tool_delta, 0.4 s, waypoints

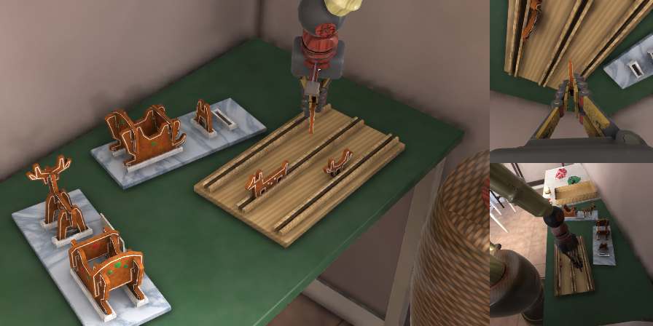R 172 894 1309, 6 93 37, -99 1 14, 6. Camera 997, 2 63 78, 100 -4 0

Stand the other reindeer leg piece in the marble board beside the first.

R487610510479500451501
